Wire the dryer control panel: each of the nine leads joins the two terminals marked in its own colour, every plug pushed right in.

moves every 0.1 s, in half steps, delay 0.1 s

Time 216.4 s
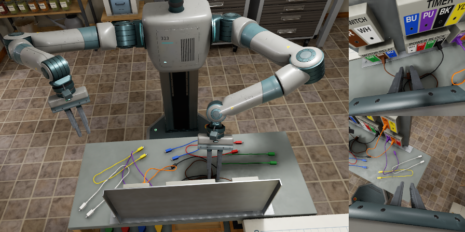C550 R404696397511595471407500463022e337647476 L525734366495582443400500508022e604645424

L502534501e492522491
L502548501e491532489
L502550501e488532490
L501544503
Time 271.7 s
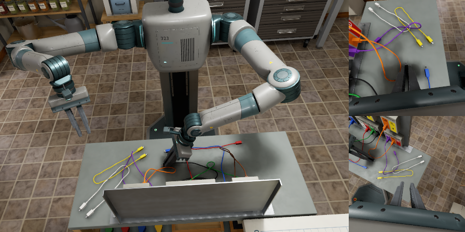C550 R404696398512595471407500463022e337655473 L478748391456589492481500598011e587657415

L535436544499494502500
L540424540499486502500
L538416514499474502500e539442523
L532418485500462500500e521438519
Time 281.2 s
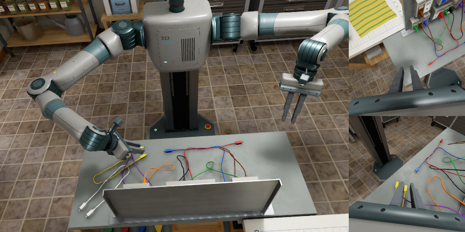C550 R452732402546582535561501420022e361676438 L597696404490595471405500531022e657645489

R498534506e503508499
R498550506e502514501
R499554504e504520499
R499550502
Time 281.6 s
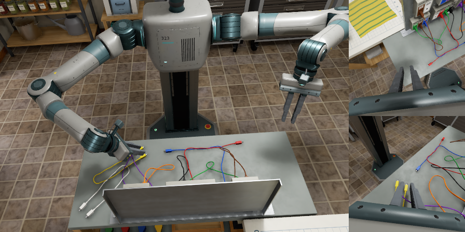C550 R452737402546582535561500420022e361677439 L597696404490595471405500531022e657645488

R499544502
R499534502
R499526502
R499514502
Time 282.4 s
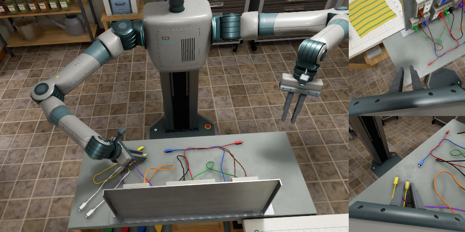C550 R452747402546582535561500420022e361682439 L597696404490595471405500531022e657645488

hold
R499498502
hold
hold
R499472502
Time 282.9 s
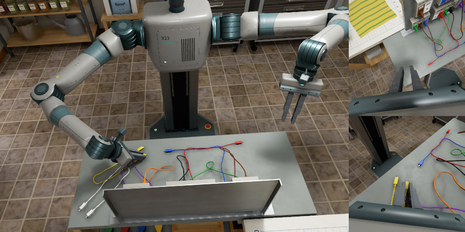C550 R452747402545582535561500420011e362682439 L597696404490595471405500531022e657645488

R499444502
R499418502 L499496504
R502406501501502498500
R509406492501514498500e494460500
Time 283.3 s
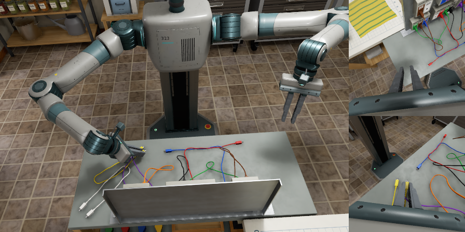C550 R452736402545582534560500420011e361678439 L597696404490595471405500531022e657645488

R518414483500530500500e491458503
R527428473500540500500e493460502
R533440468500546500500
R536450465501546498500
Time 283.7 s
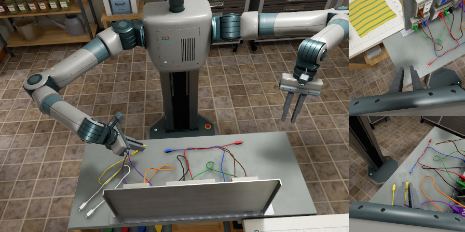C550 R457722398551582524542500409011e359671439 L597696404490595471405500531022e657645488

R536458463501546498500
R536464465501546498500
R535470467498546499500
R533474468498546499500
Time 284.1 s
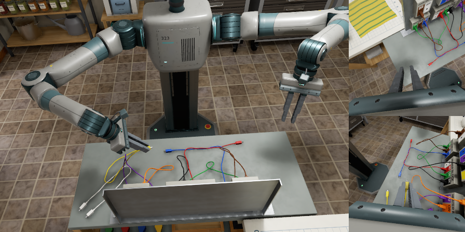C550 R463716391556582509515500401011e359667439 L597696404490595471405500531022e657645488

R532480470498546499500
R530482471500548500500
R527486473500548500500e509480490
R527488475500546500500e509476490
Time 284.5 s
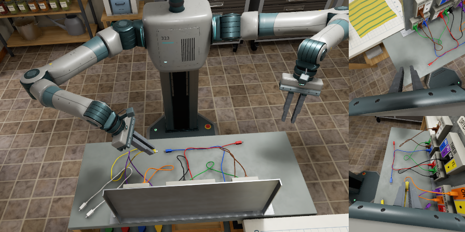C550 R469713386556582492486500401011e360664438 L597696404490595471405500531022e657645488

R525490474500546500500
R524492476500546500500
R524492476498548499500
R524492478498548499500
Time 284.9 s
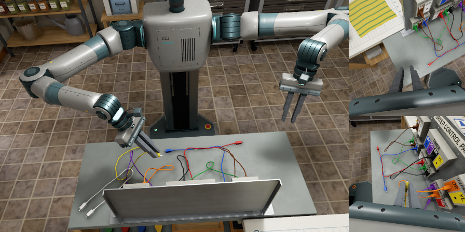C550 R473712381552582477459500409011e363660435 L597696404490595471405500531022e657645488

R521492479498548499500
R521492479501546498500
R521492479501546498500
R521492479500546500500
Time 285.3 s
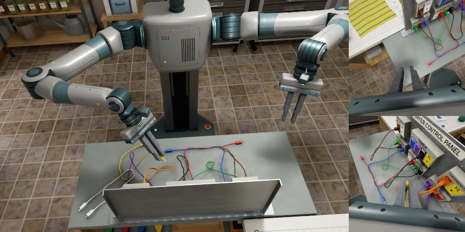C550 R477711377544582463435500424011e368658431 L597696404490595471405500531022e657645488

R521490479500548500500
R519490479500548500500
R519490479500546500500e558482461
R520490477498546499500
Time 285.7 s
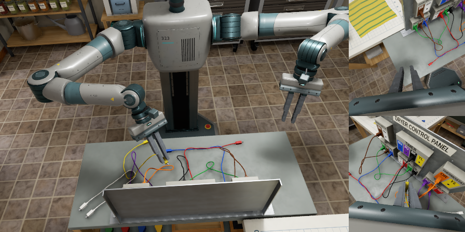C550 R481710373531582453416500445011e377656424 L597696404490595471405500531022e657645488

R519492472498546499500
R520494470500548500500
R517494465500548500500
R517494459500546500500
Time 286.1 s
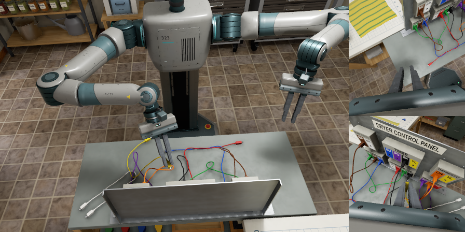C550 R485709367516582446404500471011e390654417 L597696404490595471405500531022e657645488

R517498453500542500500
R512502447498536499500e566498474
R508504448498526499500e554498481
R503502463498516499500
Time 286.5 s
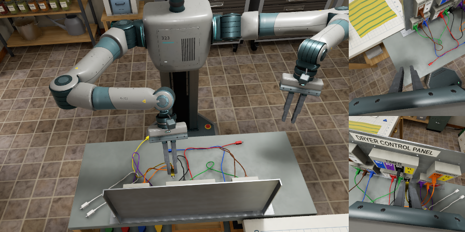C550 R487709358503582443400500494011e401653413 L597696404490595471405500531022e657645488

hold
R499498497
R497498501
hold
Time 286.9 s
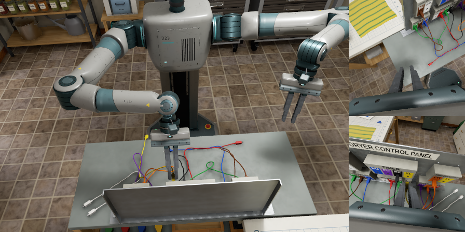C550 R488709356502582443400500497011e403653412 L597696404490595471405500531022e657645488

hold
hold
hold
hold
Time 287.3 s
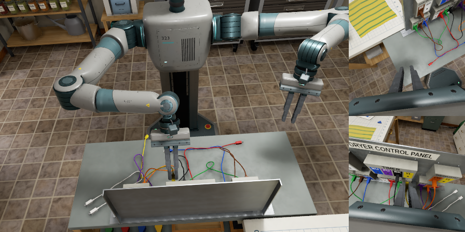C550 R488709355502582443400500497011e403653412 L597696404490595471405500531022e657645488

R497498495
R499498489
R499498483
R500498481
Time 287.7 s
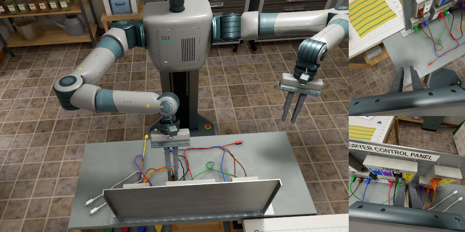C550 R488709354502582443400500497011e404653412 L597696404490595471405500531022e657645488

R498498479
R499498477
R499498475
R499498470
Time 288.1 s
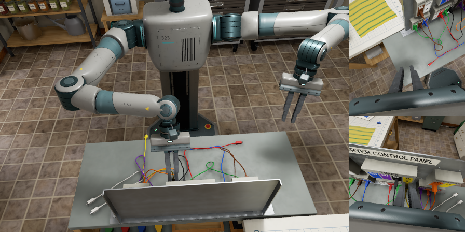C550 R488709350502583444400500497011e405654412 L597696404490595471405500531022e657645488

R498500472
R498498480
R497498495
R497500510
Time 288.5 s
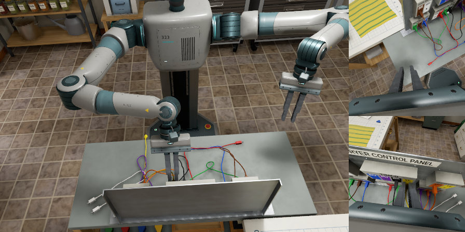C550 R488709350502583445400500497011e406654411 L597696405490595471405500531022e657645488

R496498511
hold
hold
R499498510
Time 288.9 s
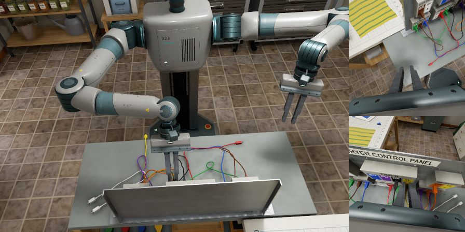C550 R488709350502582442400500497011e404654411 L597696404490595471405500531022e657645488

hold
R499498510502500501511
hold
hold
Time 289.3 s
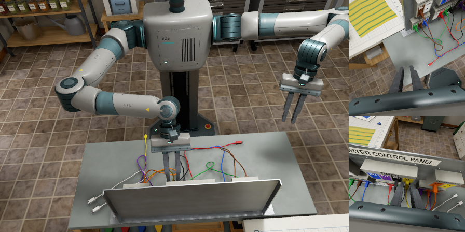C550 R488709351502582443400500497022e404654412 L597696404490595471405500531022e657645489

hold
R497498501
R496486511
R495470524
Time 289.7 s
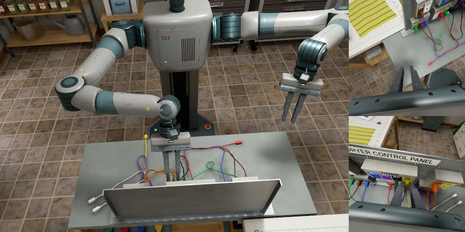C550 R488709351502582443400500497022e404654412 L597696404490595471405500531022e657645488

R495452538e492470506
R489444549502500501500e489460509
R474442563504504501500e477458514
R457448579506506500500e462464520
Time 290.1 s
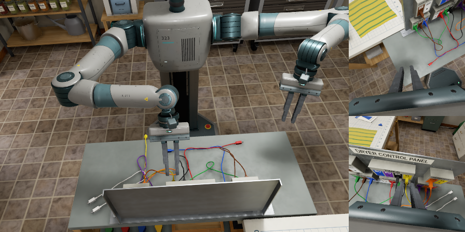C550 R486700359501583444400500497022e402648413 L597696404490595471405500531022e657645488

R438456592508508500500e448468526
R423466600511510499500e438474531
R408484595513514500500
R395504583515518500500
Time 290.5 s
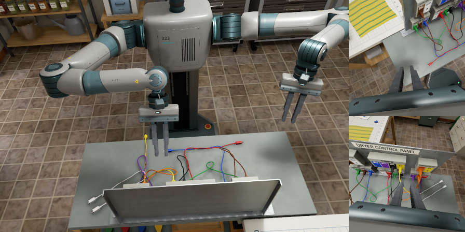C550 R474694375499585448400500503022e391643419 L597696404490595471405500531022e657645488

R386530559515520500500
R379550538515520498500
R378562523513522498500e409542551
R380564517511522497500e414542555
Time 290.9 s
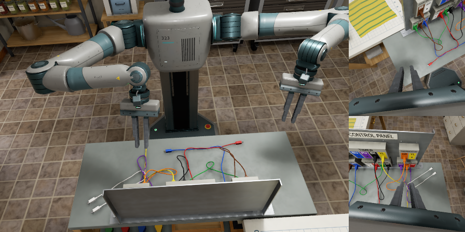C550 R454701383494589455401500515022e375648427 L597696404490595471405500531022e657645488

R388560516511520499500e423538554
R400552513509518499500e432536552
R415544511509514499500e444526547
R426538511506512500500e454522542
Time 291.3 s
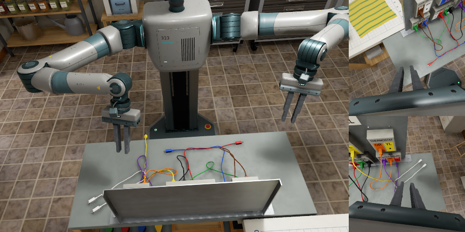C550 R436711385490592461403501526022e362654437 L597696404490595471405500531022e657645488

R441530509506510500500e465518533
R454524507504508499500
R474514504 L499498502
hold
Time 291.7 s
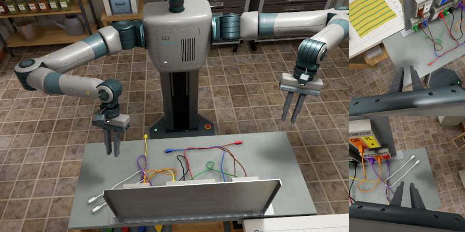C550 R428716386489593465405500531022e357656442 L597696404490595471405500531022e657645488

hold
hold
R485508487497510503500
R471518472492520504500
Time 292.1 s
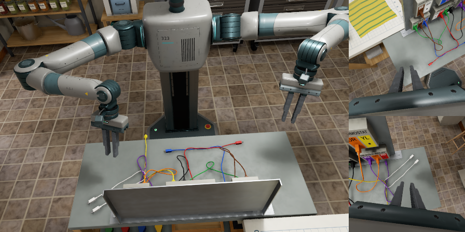C550 R427716385488593465405500532022e357657442 L597696404490595471405500531022e657645488

R452530460490530505500
R440536456488536505500
R435538459487540507500
R438536458487540509500
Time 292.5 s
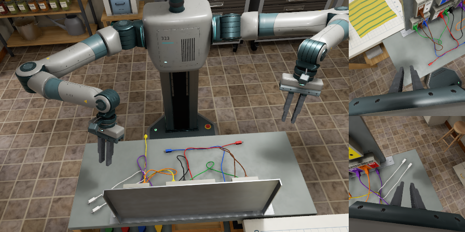C550 R418722378478590463414499551022e357661441 L597696404490595471405500531022e657645488

R444532443487540509500
R450528424487542509500e537518461
R457528409488542511500e551514451
R465530403488538511500e564516442
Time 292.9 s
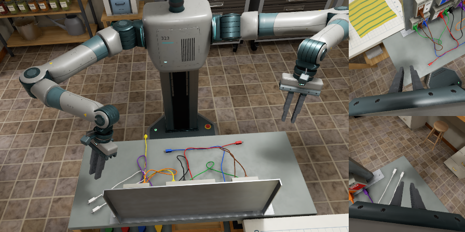C550 R408728365463586464429499571022e362664436 L597696404490595471405500531022e657645488

R475534419491532510500
R482536442491526508500
R490526470494516505500
hold
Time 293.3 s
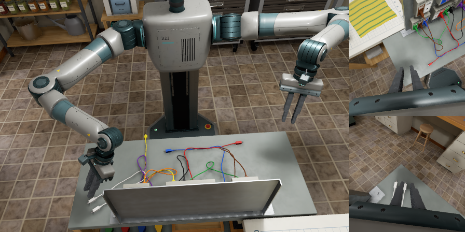C550 R405734353453582468443499582022e371667429 L597696404490595471405500531022e657645488

hold
hold
hold
hold
R499526502500498500500
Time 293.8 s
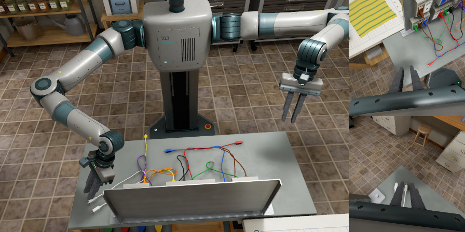C550 R405735353453582468443500582022e371668428 L597696404490595471405500531022e657645489

R499550504500496500500
R498564506
R499554504498496499500
R499538502
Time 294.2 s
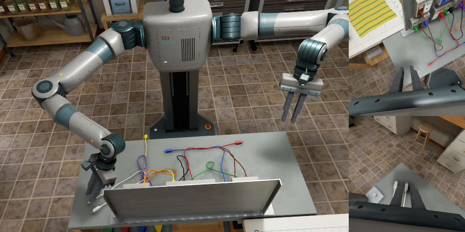C550 R405743353453582467442499581022e371673429 L597696404490595471405500531022e657645489

R499524502e505510497
R499510502500500500500e506498495
Re506498495
hold
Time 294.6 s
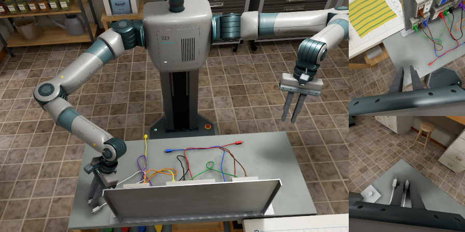C550 R405747353453582466441500581022e371674429 L597696404490595471405500531022e657645489

hold
hold
R499500502500500500478
hold
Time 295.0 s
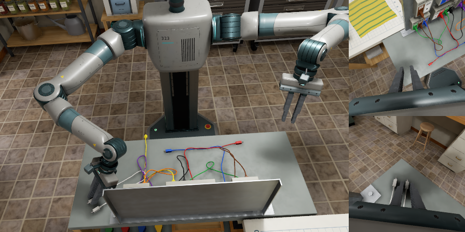C550 R405747353453582466441500581011e371674429 L597696404490595471405500531022e657645488

hold
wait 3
R494484525501500496500
R489472549504502495500
R485464581505504491500
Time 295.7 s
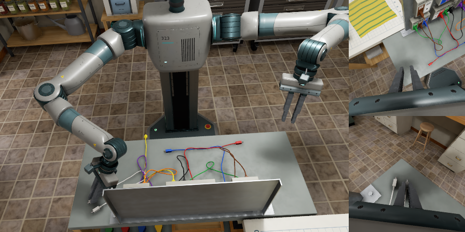C550 R405746355454582466441500581011e369673431 L597696404490595471405500531022e657645488

R487472605508508488500e446484546
R493482617510508486500e448486547
R500490621513508485500
R510498622514510483500
